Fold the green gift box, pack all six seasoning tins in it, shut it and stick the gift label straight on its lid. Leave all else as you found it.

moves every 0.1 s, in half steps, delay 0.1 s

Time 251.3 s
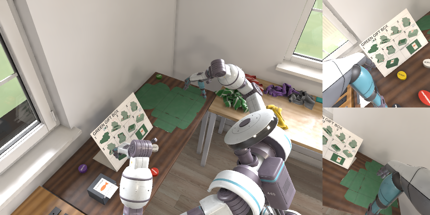C543 R561761569500600500421499561119t521486652i530630654m506630655e662781590 L463783450499600499580500439119t521513652i530370654m506370654e479807352

hold
E491499
E468497
E436495
E402492
E377490
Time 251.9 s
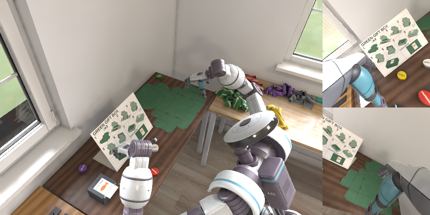C543 R561761569500600500421499561119t521486652i530630654m506630655e662781590 L463783450499600499580500439119t521513652i530370654m506370654e479807352

E363489
E362489
E376491
E402493
E438495
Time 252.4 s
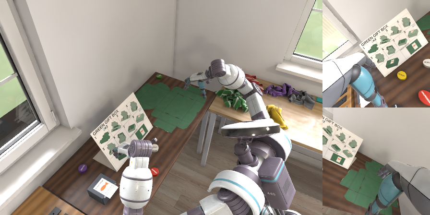C543 R561761569500600500421499561119t521486652i530630654m506630655e662781590 L463783450499600499580500439119t521513652i530370654m506370654e479807352

hold
hold
hold
hold
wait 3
R500494500 L500494500
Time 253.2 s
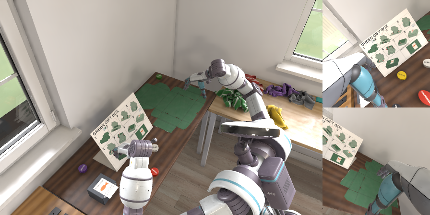C543 R561761569500600500421499561119t521486652i530630654m506630655e662781590 L463783450499600499580500439119t521513652i530370654m506370654e479807352

R502484500e508478499 L500484500e502484498
R502472500e514462497 L500472500e504470496
R502460498e514452497 L502460498e505458493
R502454498e510450495 L502454498e504454498
R500446500e506444497 L500446500e502450502
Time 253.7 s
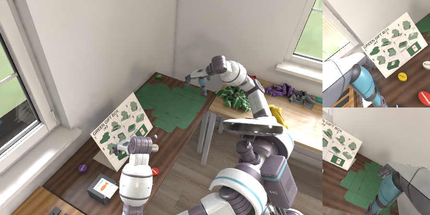C543 R561752568500600501421499561119t521486652i530630654m506630655e664771589 L463774450499600499580500439119t521513652i530370654m506370654e480798351

R500446500500500502500e504446498 L500446500e500450502
R500452500e504452498 L500452500500500502500e502454500
R500458500e504456498 L500456500e504458500
R500458500e506454495 L500458500e504458498
R500456500e506454497 L500458500e504458498
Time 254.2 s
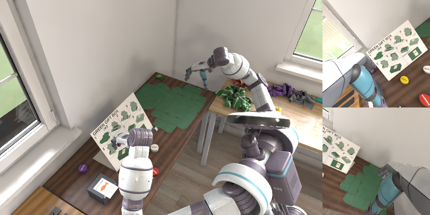C543 R561740568499600501421499561119t521486652i530630654m506630655e665760588 L463762450498600500580501439119t521513652i530370654m506370654e480788352

R500456500e504454498 L500456500e502458500
R500460500e504458498 L500458502e504460500
R500456502e504456496 L500456502e504456498
R500456502e506452495 L500456500e506454495
R502456500e508450495 L500456498e506454495
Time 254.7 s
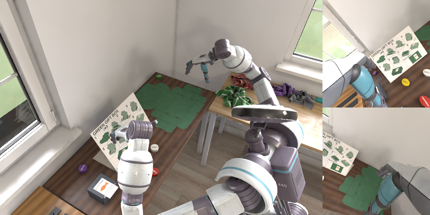C543 R561728569499600501421499561119t521486652i530630654m506630655e665747587 L463750450499600500580501439119t521513652i530370654m506370654e481776352

R502454498e506450495 L500454500e506454497
R500454500e506450495 L500454500e506454497
R498456502e508450495 L500456500e506454495
R500462502e510452495 L500462500e507458493
R500472500e513458493 L500472500e511464491
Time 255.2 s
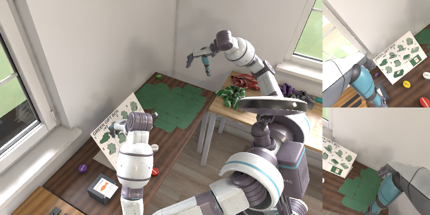C543 R561715569499600501421499561119t521486652i530630654m506630655e668731586 L463737450499600500580501439119t521513652i530370654m506370654e482761351

R498484500500500500500e513468493 L500484500e513474491
R498498500 L498498500500500498500e507488493
hold
hold
R500494500500500500500
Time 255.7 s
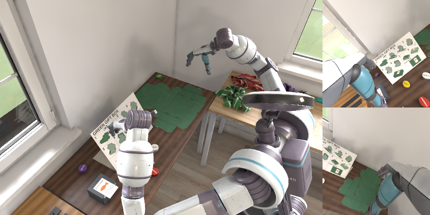C543 R561714569499600500421499561119t521486652i530630654m506630655e670728585 L463736450500600499580500439119t521513652i530370654m506370654e484758349

hold
R502496500 L502496500
R502484500e502484498 L502484500500500502500e500490502
R502464498502500502500e506464495 L502464500e504470502
R504444498e509446493 L502446498502500502500e508452497
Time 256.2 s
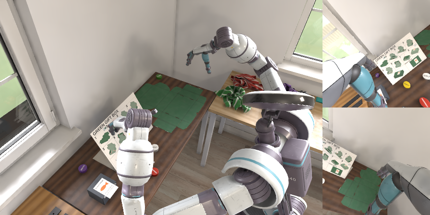C543 R561712569500600500421499561119t521486652i530630654m506630655e670727585 L463733450499600499580501439119t521513652i530370654m506370654e484757350

R504442498e509442491 L502442498e510448497
R502450498e511446489 L502450498e512452499
R498466500e515450488 L500464500e516456494
R496488504e517466488 L498490502498500498500e517472492
R494508505498500498500 L496508504e510496497
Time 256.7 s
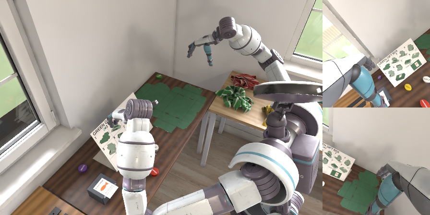C543 R562699568499600501421498561119t521486652i530630654m506630655e672712582 L464720449499600500580501439119t521514652i530370654m506370654e487744350

hold
R498504502 L498504502
hold
hold
B500499500
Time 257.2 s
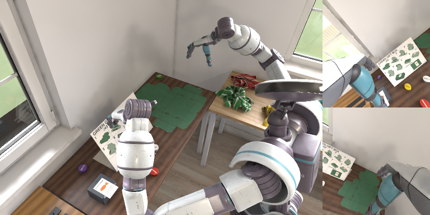C543 R561700569500600500421500561119t521486652i530630654m506630655e673711582 L463722450499600499580500439119t521513652i530370654m506370654e488743349

B502496500
B505490500
B509484499
B512479499
R503502508 B514474499
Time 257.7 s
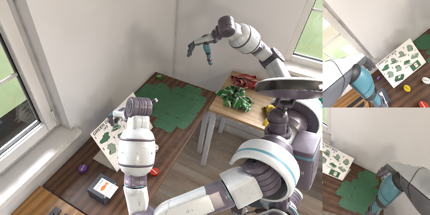C543 R562700575500600501421499561119t521486652i530630654m506630655e674711589 L464722457499600500579500439119t521513652i530370654m506370654e489743356

B516470499
B518467499
B519466499
B519465499
B519464499
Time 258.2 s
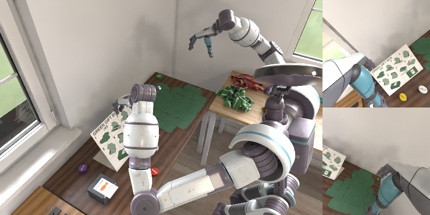C543 R566700596500600500421500562119t521486652i530630654m506630655e678711608 L468722478499600499579500439119t521513652i530370654m506370654e492743377

B519465499
B518467499
B516470499
B514474499
B512478499
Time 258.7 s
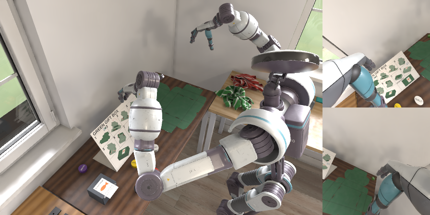C543 R570700616500600500421500562119t521486652i530630654m506630655e682711628 L471722498499600499579500439119t521513652i530370654m506370654e495743397

B509483500
B506489500
B503495500
hold
hold
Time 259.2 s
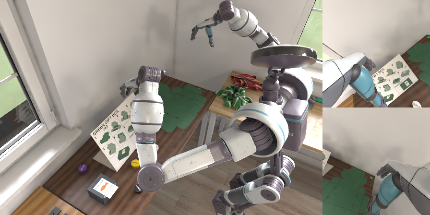C543 R571700622500600500421500562119t521486652i530630654m506630655e683711634 L472722504499600499579500439119t521513652i530370654m506370654e496743403

hold
hold
hold
E504501
E523501
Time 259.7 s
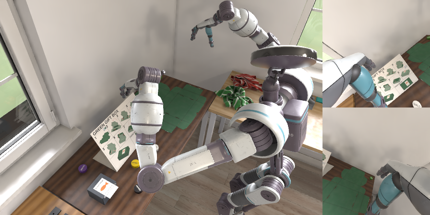C543 R571700622500600500421500562119t521486652i530630654m506630655e683711633 L472722504499600499579500439119t521513652i530370654m506370654e496743403

E554503
E588504
E614505
E623505
E615505
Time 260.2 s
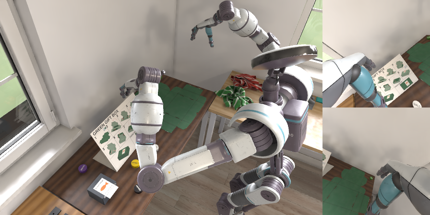C543 R571700621500600500421500562119t521486652i530630654m506630655e683711633 L472722504499600499579500439119t521513652i530370654m506370654e496743403

E590504
E554503
hold
hold
hold
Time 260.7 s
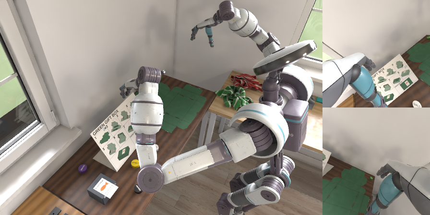C543 R571700621500600500421500562119t521486652i530630654m506630655e683711633 L472722504499600499579500439119t521513652i530370654m506370654e496743403

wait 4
R498500499
R495502496496500502500
R492504491495500504500
R487508487492500507500e506498499
R483510482490500507500e510496500
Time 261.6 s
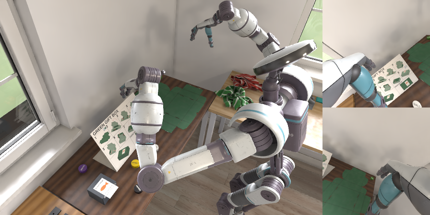C543 R570701620498600498421500562119t521486652i530630654m506630655e683711633 L472722504499600499579500439119t521513652i530370654m506370654e496743403

R482510478485502509500e508496499
R477510474481502511500e508498499
R473510469477502513500e511500499
R471512465473502515500e512500497
R469512461469504514500e514500498
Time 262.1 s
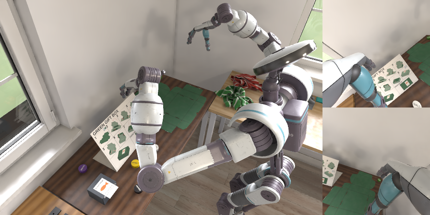C543 R563703612489598481422503563119t521486652i530630654m506630655e685711633 L472722504499600499579500439119t521513652i530370654m506370654e496743403

R470512457465506516500e517500498
R470510454461508515500e521502499
R469504451455508516500e520498497
R468500450451510515500e520500497
R469498451446514514500e522502497
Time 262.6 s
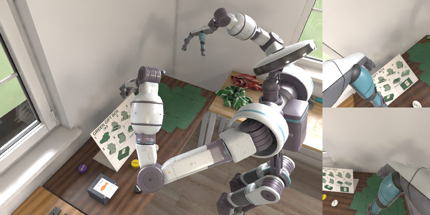C543 R554705598475583450425516564119t521486652i530630654m506630655e689710633 L472722504499600499579500439119t521513652i530370654m506370654e496743403

R470492454441516515500e524500496
R472488458436518514500e526500495
R471482465431520510500e524500496
R472478474427522509500e526500495
R474476485423526509500e528500494
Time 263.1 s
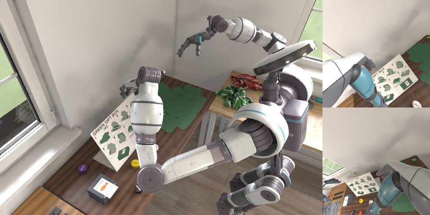C543 R546701586459546421431541559119t521486652i530630654m506630655e693710632 L472722504499600499579500439119t521513652i530370654m506370654e496743403

R476474499420528506500e528502494
R477472513415528502500e525500494
R479478527410530499500e525500494
R480488530408530495500e519498495
R481502521409526488500e515496497
